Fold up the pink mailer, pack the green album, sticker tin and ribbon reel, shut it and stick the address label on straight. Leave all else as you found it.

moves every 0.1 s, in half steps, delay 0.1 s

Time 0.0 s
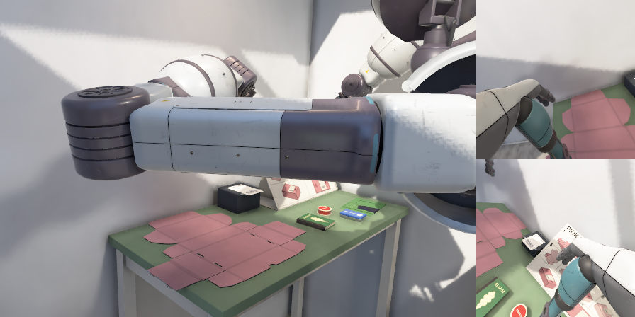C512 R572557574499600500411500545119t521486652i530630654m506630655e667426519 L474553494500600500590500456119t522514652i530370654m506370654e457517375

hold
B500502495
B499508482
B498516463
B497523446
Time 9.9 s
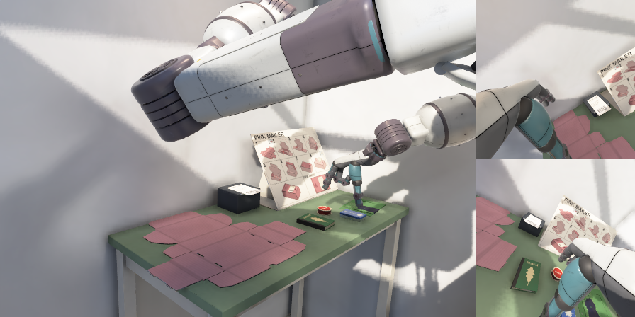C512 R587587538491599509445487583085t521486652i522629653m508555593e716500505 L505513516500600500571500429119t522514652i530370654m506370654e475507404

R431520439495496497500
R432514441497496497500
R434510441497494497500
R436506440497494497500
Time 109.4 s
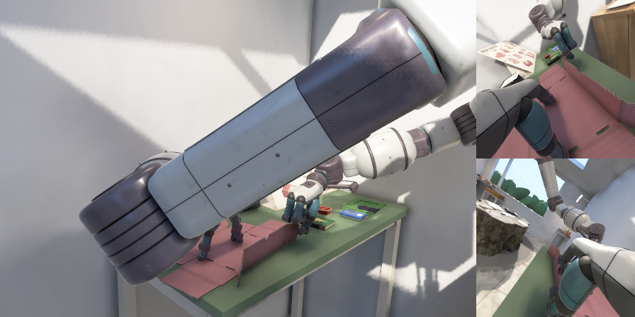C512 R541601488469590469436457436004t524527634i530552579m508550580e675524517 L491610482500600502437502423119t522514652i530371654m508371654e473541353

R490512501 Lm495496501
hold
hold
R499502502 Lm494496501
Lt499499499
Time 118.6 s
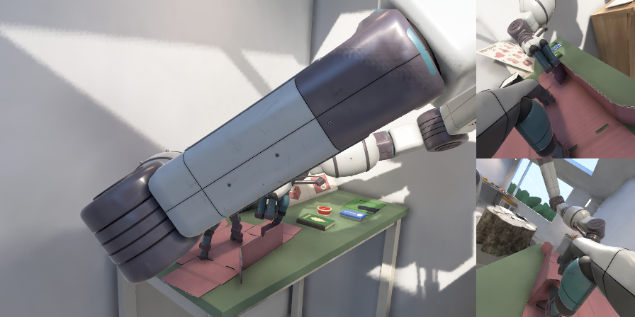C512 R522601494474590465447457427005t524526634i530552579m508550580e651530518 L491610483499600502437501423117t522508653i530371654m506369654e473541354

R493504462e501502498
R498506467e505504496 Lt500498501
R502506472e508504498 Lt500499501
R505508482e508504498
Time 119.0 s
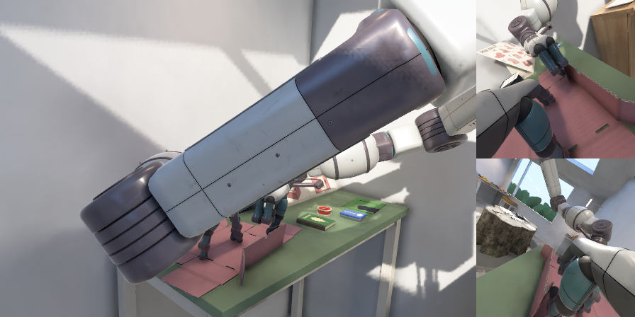C512 R520601486474590466447457427004t524526634i530552579m508550580e650530518 L491610483499600502437501423118t522509652i530371654m506369655e473541354

R496500514 Lm497503502
R489492545
R491484566
R505476570e502480512
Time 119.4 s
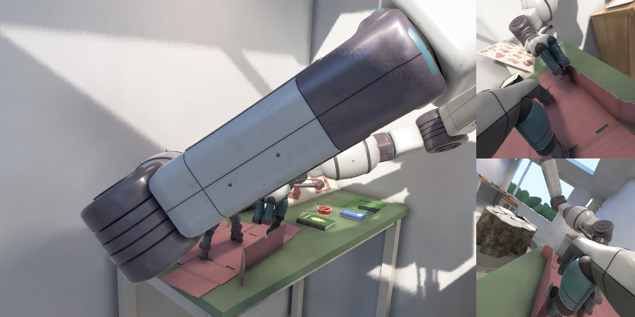C512 R520601487474590465447457427004t524527633i530552579m508550580e650530518 L491610483499600502437501423117t522508653i530371654m506370655e473541354

R519460563e518470518
R526448557e527462519 Lt500500499
R510462562510500493500
R487488573520500483500 Lt500499500
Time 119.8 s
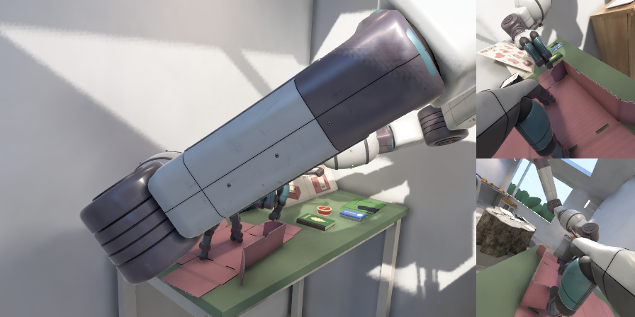C512 R524593499474590465447457427004t524527634i530552579m508550580e653525521 L491610483500600502437501423118t522508652i530371654m506370655e473541354

R469506576527500479500
R465514578528500477500
R466518575531500478500e431462515 Lm498503502
R464526567531500478500e428464511
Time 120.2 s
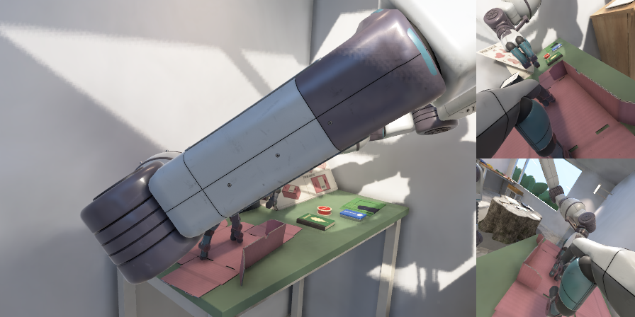C512 R521592514486597480442476422004t524527634i530552579m508550580e644518524 L491610483500600502437501423117t522508652i530371654m506370655e473541354

R462540560531500478500e422474505
R461554550529500479500e417486496
R457562543531500478500e413492489
R457566536531500478500e411496483
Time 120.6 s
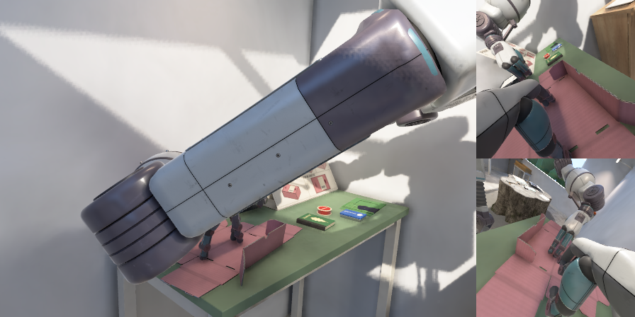C512 R515599527500600500441500419004t524527634i530552579m508550580e629513525 L491610483500600502437501423117t522508652i530371654m506370655e473541354

R469572522521500485500e432510481 Lm498503501
R484568509
R497556503 Lt500499500
R500540500 Lm498503502
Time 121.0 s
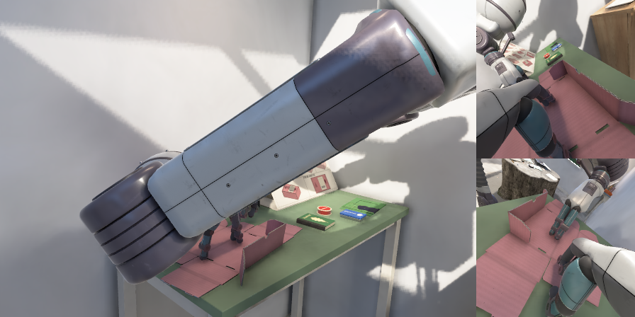C512 R509612532511599513442517421004t524527634i530552579m508550580e615515522 L491610483499600502437501423117t522508652i530371654m506369654e473541354

R499520502 Lt500498501
Lt500497501
R498510499 Lt500499500
Lm498503503
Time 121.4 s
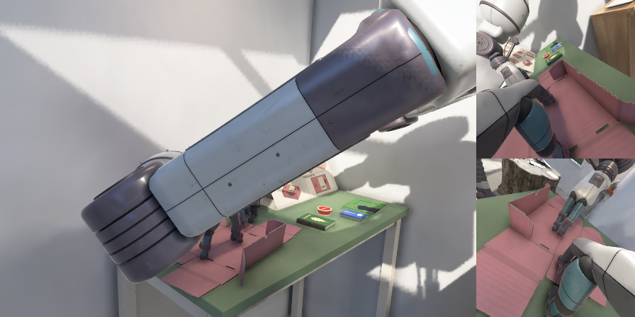C512 R509616532510598514441518421004t524527633i530552579m508550580e614517520 L491610483499600502437501423117t522507653i530371654m506369654e473541354

R498510499500500500500 Lt500499501
Lt500499500
Lt500500499
hold
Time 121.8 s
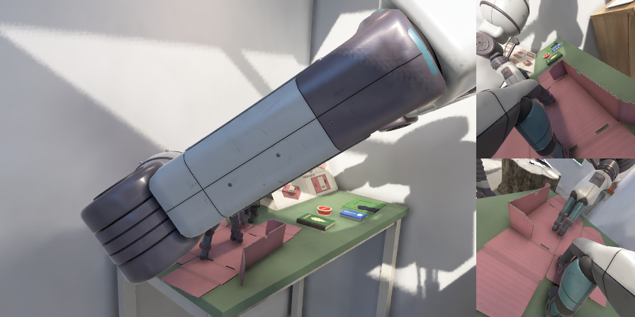C512 R509616532511598515441518421004t524526633i530552579m508550580e614517521 L491610483499600502437501423117t522507653i530371654m506370655e473541354

R498510501
Lt500501500
hold
Lm498503502
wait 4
Lt501500500
Lm498503501
hold
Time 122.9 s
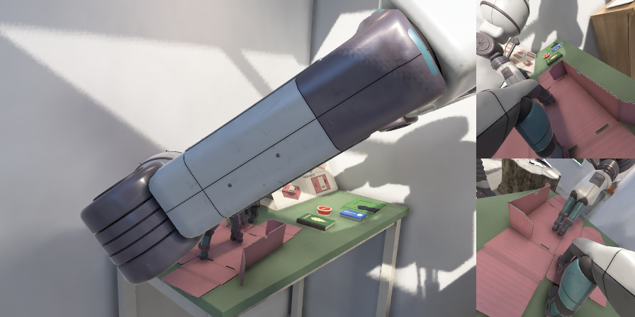C512 R509616532511598515441518421004t524526633i530552579m508550580e614517521 L491610483500600502437502423118t522509652i530371654m506370655e473541354

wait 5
Lm498503503
hold
hold
hold
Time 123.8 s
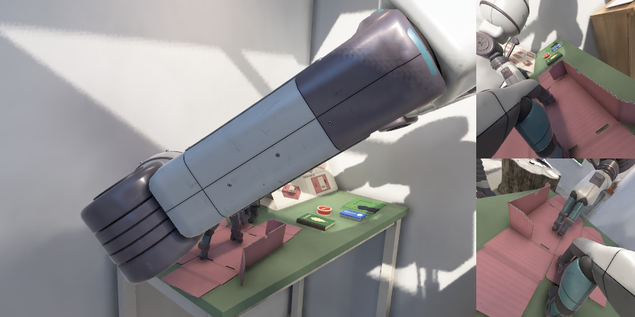C512 R509616532511598515441518421004t524526633i530552579m508550580e614517521 L491610483499600502437501423118t522509652i530371654m506370654e473541354

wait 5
Lm498502502
R495510497
R488508489
R483508480
R481508479498498501500
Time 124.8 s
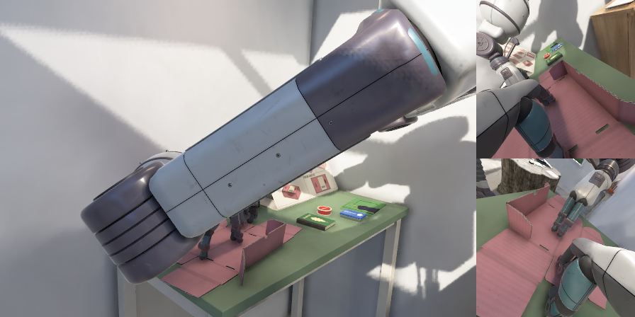C512 R508616531511598515441518421004t524526633i530552579m508550580e614517520 L491610483500600502437502423118t522509652i530371654m506370655e473541354

R485508484 Lm498502501
R487510483
R487510483
R489508485 Lt500499500
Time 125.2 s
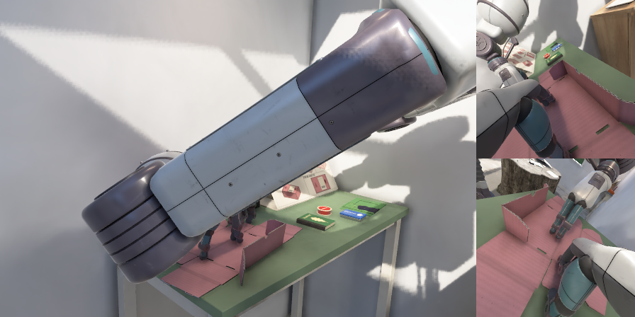C512 R507615529510598515442518421008t525523635i530552579m508550580e613517520 L492610483499600502437501423118t522509652i530371654m506370654e473541354

R490506486
R490506488
R490504488
R490502488 Lm498501502
R490498488
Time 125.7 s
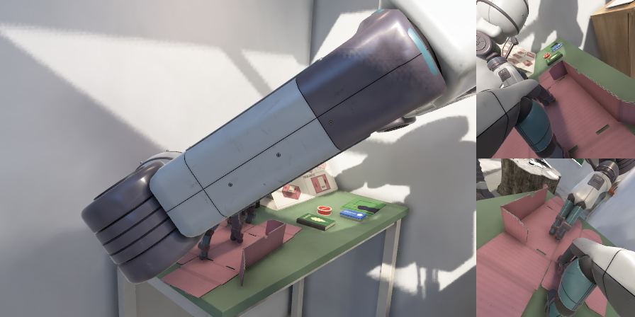C512 R506615529511598515442518421009t525522636i530552579m508550580e613517520 L491610483499600502437501423118t522510651i530371654m506370654e473541354

R491494490 Lm498500502
R491492490 Lt499499500
R491492490e497488503
R491490490
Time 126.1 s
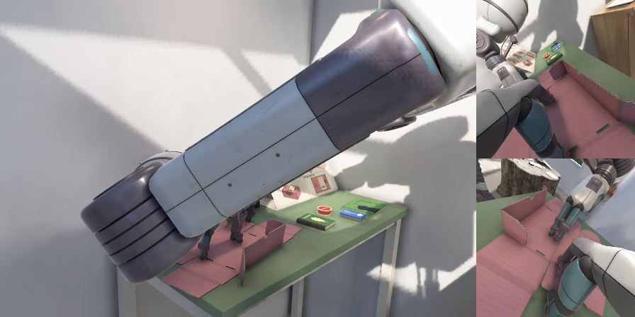C512 R506613529510598514442518421009t524522637i530552579m508550580e613516520 L491610483499600502437501423118t523509651i530371654m506370654e473541353

R490484488
R490484486 Lm498500503
hold
R491502490 Lt499501501
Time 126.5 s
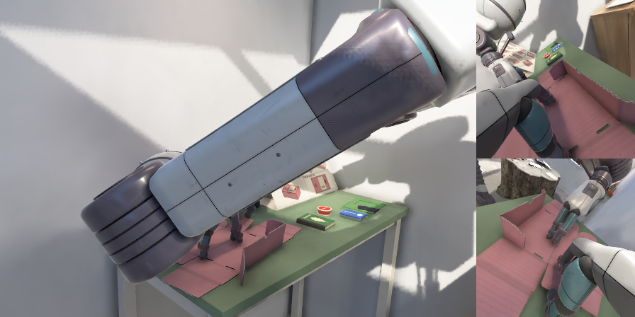C512 R506609528510598515442518421009t524522636i530552579m508550580e614514522 L491610483499600502437502423118t522509651i530371654m506370655e473541353

Lt500504501
Lt500504500
Lt500503500m498499501
hold
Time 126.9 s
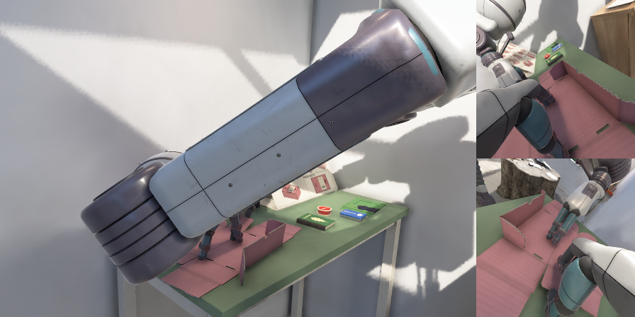C512 R506609528510598515442518421009t524522636i530552579m508550580e614513522 L491610483500600503437502423119t522512652i530371654m506370655e473541353

hold
R488494487 Lt500501500
R484484482
R480478475
R479482473 Lm497498501
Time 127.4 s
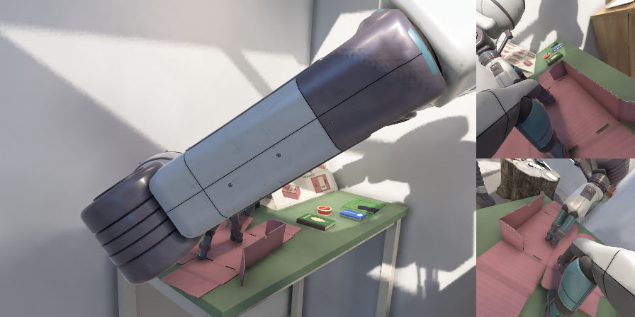C512 R505607527510598515442518421009t525522636i530552579m508550580e614513522 L491610483500600503437502423119t521514652i530371654m506370655e473541353

R477486472
R477494472
R479502471491500505500 Lm498499501
R479510471482500510500 Lt501500500
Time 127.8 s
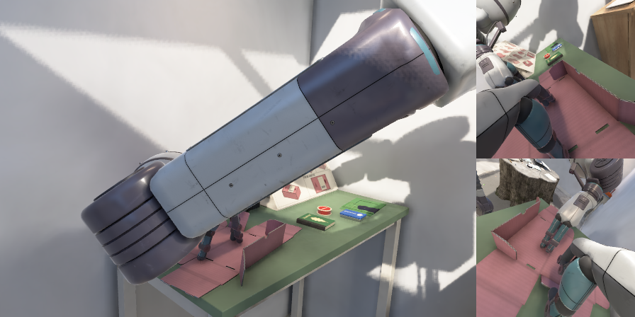C512 R502602523510598515442518421006t525524634i530552579m508550580e612510522 L491610483500600503437502422119t521514652i530371654m505369655e473541353

R482520474474498516500
R480526477470498519500e508546485 Lt501500500m498500501
R480526477468500520500e509550483
R474504477469500522500e507542481 Lt501499500
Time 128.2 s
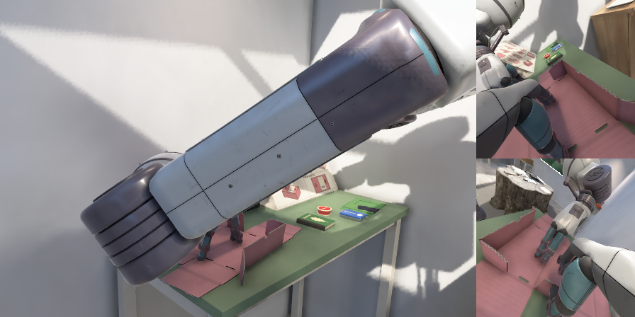C512 R498603516501600501441502419004t524527633i530552579m508550580e613517520 L491611482500600503437502422119t521514652i530371654m505369654e473542353

R479506473469500522500
R482512474471500521500
R485520479472500519500 Lm498501502
R487526483474500516500 Lt500498500m498501502
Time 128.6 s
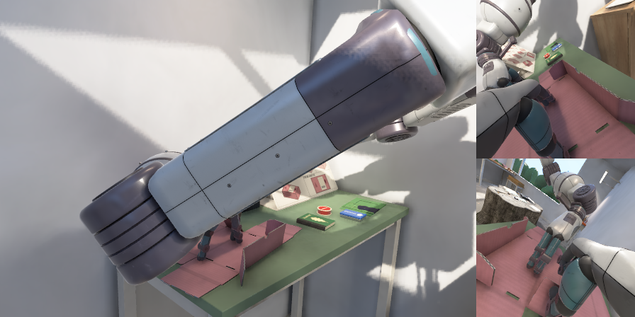C512 R493603511486597481443477421004t524526634i530552579m508550580e614525516 L491610483499600502437502423119t522514651i530371654m506369654e473541353

R490530486477500515500
R493528490481500514500 Lt500497501
R496526495484500509500
R498518499491500505500 Lt500497500m497501502
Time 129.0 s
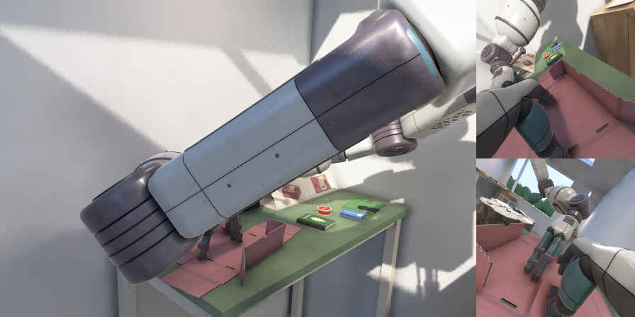C512 R491606507475591467447459426004t524527634i530552579m508550580e613534511 L491610483500600502437502423119t522513651i530371654m506369654e473541353

R503492510506500494500 Lt500496500
R510468520523500485500e525448541 Lt500496501
R522450539531500478500e530424556
R535452552532500476500e528420552 Lt500497501
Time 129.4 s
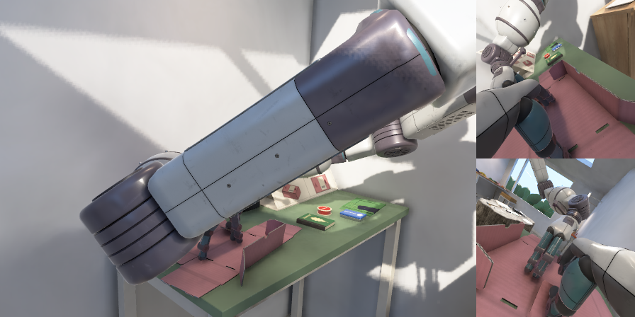C512 R491605508478593470446463425004t524527633i530552579m508550580e614532513 L491610483500600502437501423119t522510652i530371654m506369654e473541353

R541454559530500476500e524424545
R543452558528500477500e525426541
R562470552523500480500e544442535
R585496545519500486500e565464528
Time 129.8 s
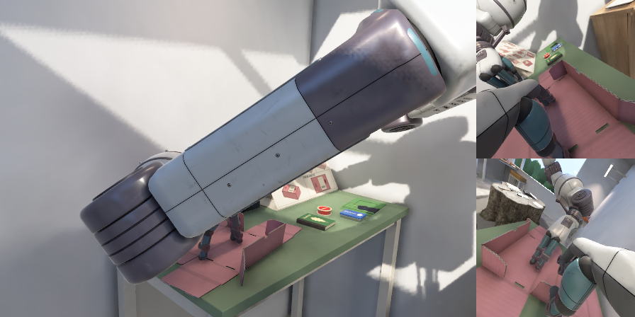C512 R500594520493599492441489420004t524527633i530552579m508550580e620516522 L491610483499600502437501423119t522509652i530371654m506369654e473541353

R599514543514500490500e578476522
R599516543512500490500e576478517 Lm498502503
R594532540513500488500e566484511 Lt500498501
R587546538513500488500e554492506 Lt501498501
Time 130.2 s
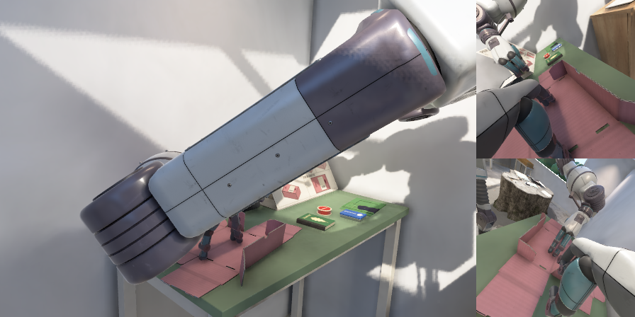C512 R519594528501600504441504419004t524527633i530552579m508550580e634509527 L491610483499600502437501423118t522509652i530371654m506370654e473541353

R578564535513498488500 Lt500498500
R567572534512500490500 Lt500500499m498501501
R540576521508500491500
R516570510 Lt501498501
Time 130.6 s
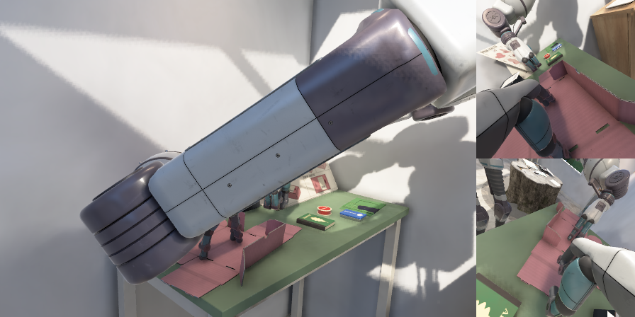C512 R536605535509599513442516420004t524527633i530552579m508550580e644509527 L491610483500600503437502423117t522508652i530371654m506370655e473541353

R496552501 Lt501498501
R493538498 Lt501499501
R489520493e489504499
R488510487e492498500
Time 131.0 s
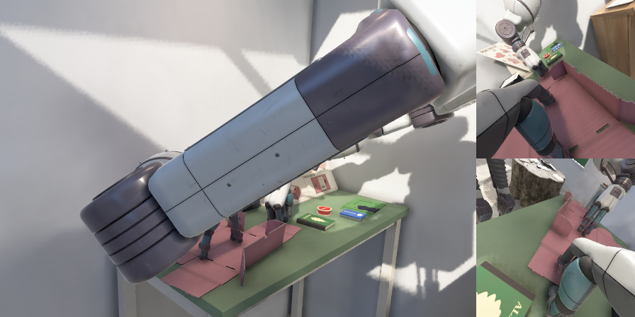C512 R538616536511598514442518421004t524527633i530552579m508550580e642514526 L491610483499600502437501423117t522508653i530371654m506370655e473541354

R487510483e492502500
R485510484e493504498 Lt500500499
R488510487
R487510485 Lm498500501
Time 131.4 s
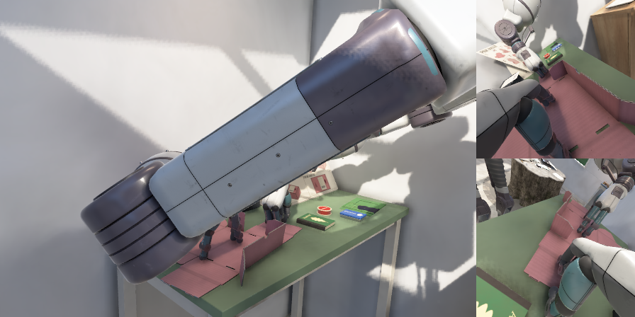C512 R537616534511598515442519421006t525525634i530552579m508550580e641513526 L491610483499600502437501423117t522508653i530371654m506370654e473541354

R488508487
Lt501499500
R491506490
R491502490
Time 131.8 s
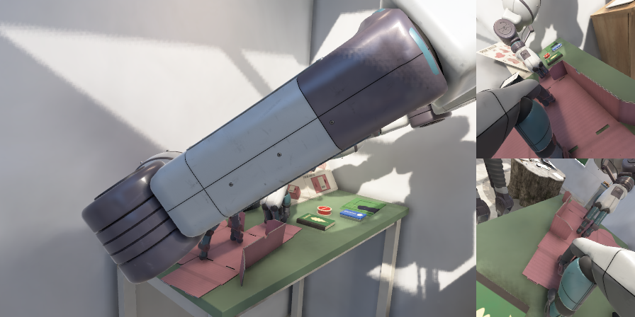C512 R536615533512598515442519421008t525522635i530552579m508550580e640513526 L491610483499600502437501423118t522509652i530371654m506370654e473541354

R491500490
R491498492
R492496494
R492492494
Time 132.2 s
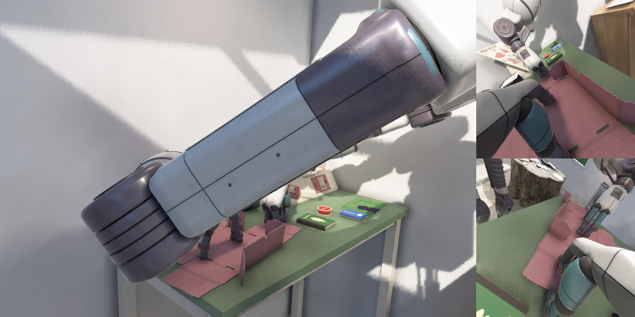C512 R536615533511598515442519421009t525522636i530552579m508550580e641513526 L491610483499600502437501423118t522509651i530371654m506370654e473541353

R492488494 Lm498499503
R491486492
R489484491 Lt501500501
R489482491 Lt499504501
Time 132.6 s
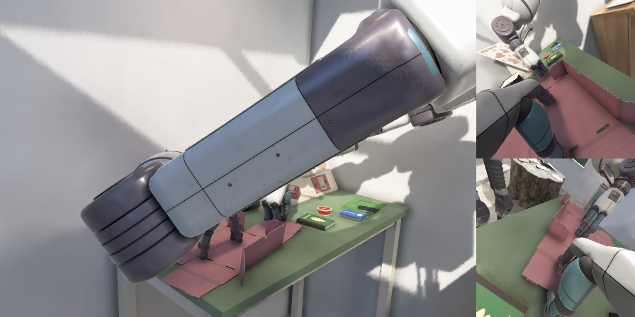C512 R536612533511598515442518421009t525522636i530552579m508550580e642512526 L491610483499600502437502423118t522509652i530371654m506370655e473541353

Lt499505500
R491498492 Lm497499501
hold
Lt500501500m497498501
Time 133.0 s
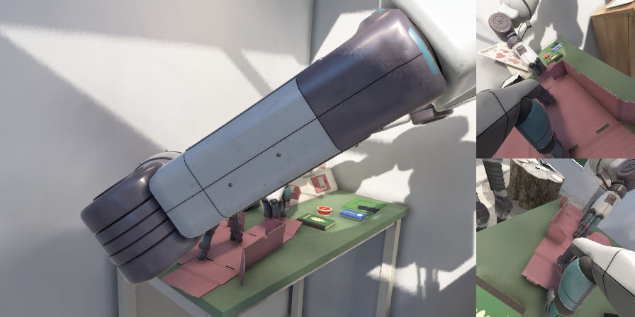C512 R535610532511598515442518421008t525522636i530552579m508550580e642511527 L491610483500600503437502423119t522513652i530371654m506370655e473541353

Lm497498501
R489498491 Lt500501499
R488486487 Lm497498500
R484478482
R481476479
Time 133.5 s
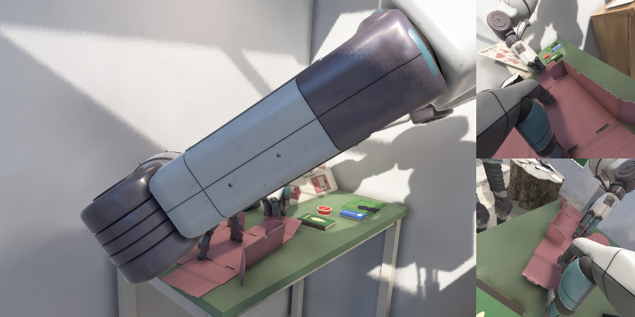C512 R535607531511598515442518421008t525522636i530552579m508550580e642511527 L491610483500600503437502423119t522515651i530371654m506370654e473541353

R478480475e491486505 Lt500499500
R477482472 Lt500498501
R474488470 Lt500497501
R474494470 Lt500497501m498498502
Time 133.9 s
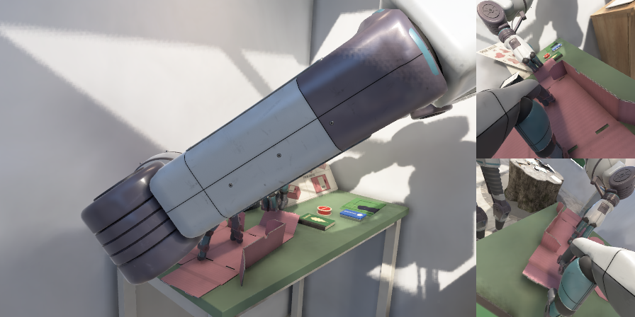C512 R532602528511598515442519421008t525523635i530552579m508550580e642507528 L491611483500600502437502423119t521514651i530371654m505369654e473541353

R480500475 Lt501496501m498499502
Lt501495501
hold
Lm499500502
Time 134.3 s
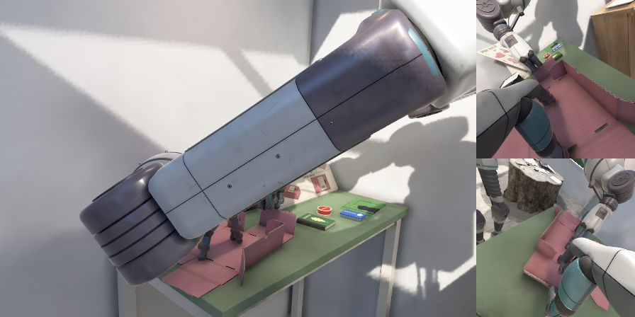C512 R529599524511598515442519421005t525526633i530552579m508550580e640507528 L491610482500600502437502423119t521511652i530371654m505368654e473541353

hold
R496512501 Lm499501502
Lt501497501
hold
Rt499502501i500499504m500500503
R499504504497500503500t500506499i501514542m501504513 Lt500498500
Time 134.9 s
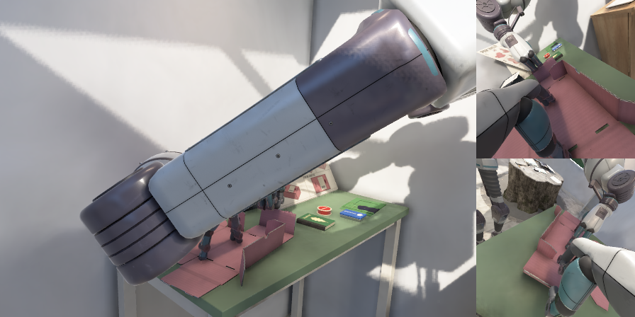C512 R529600524511598515442519421004t525526633i530552579m508550580e640507528 L491610483499600502437501422119t522509652i530371654m506369654e473541353

R503492510493500504500t502502501i496536554 Lt500499500
R512488526488500508500t499497501i496536541 Lt500498500
R524490543483500512500t498494501i496525512 Lt500497501
R534510550479500513500i497512503 Lt500497501m498501503
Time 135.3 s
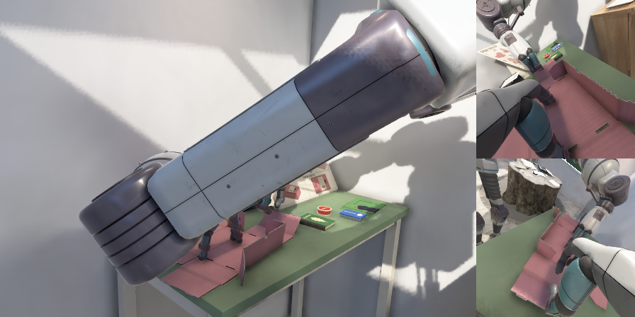C512 R530598525508599512442514420019t526528633i528581632m509554593e642507528 L491610483500600502437502422119t522509652i530371654m506369654e473541353

R534534548477500515500t500498500e526528490 Lt500497501m498502503
R523562535481500512500e508538485 Lt500498500
R508580519488500508500e491544484
R499570502493500504500 Lm497501501
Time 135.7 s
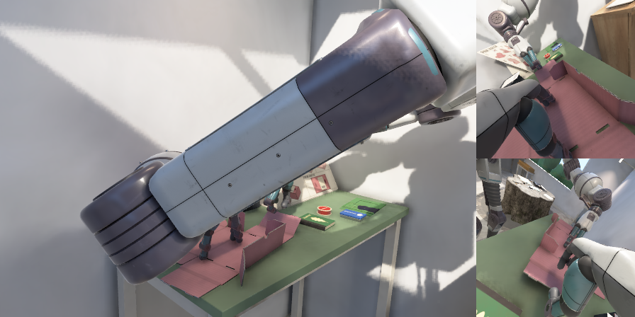C512 R536602533498600498441497419029t524524634i525592635m509554593e648512526 L491610483499600503437502422117t522507653i530371654m506370655e473541353

R496538499 Lt500501500
hold
hold
R501506502 Lm497500501
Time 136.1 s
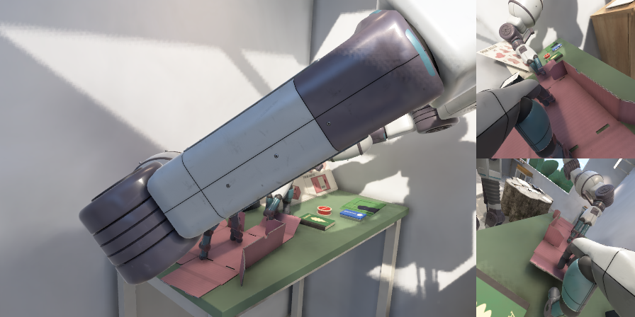C512 R536610534496600495441493420029t524524634i525593635m509554593e646517525 L491610483500600502437502423117t522508653i530371654m506370655e473541353

hold
Lt500499500
R499506502
hold
Lt500498501
hold
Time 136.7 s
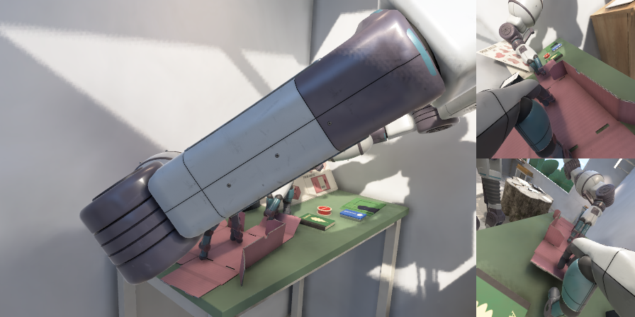C512 R536611533496600495441493420029t524524634i525593635m509554593e646517525 L491610483499600502437501423117t522508653i530371654m506370654e473541354

hold
Lt500500499
Lt500501499
hold
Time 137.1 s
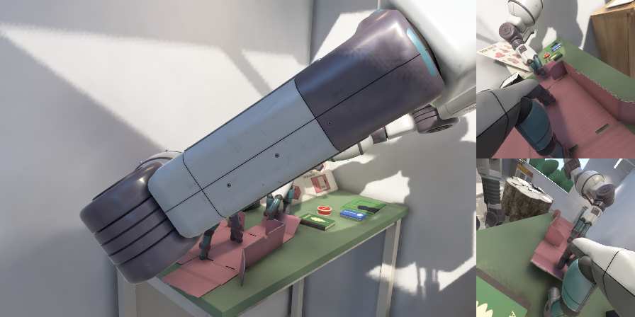C512 R536611533496600495441493420029t524524634i525593635m509554593e646517525 L491610483499600502437501423117t522508653i530371654m506369654e473541354

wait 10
Lt501500500m498500501
hold
hold
hold
hold
hold
hold
hold
Lm498501502
hold
hold
hold
hold
hold
hold
hold
Lm498500503
R496504499t500503500i500496500
R494502495500498500500t500504500i500495500
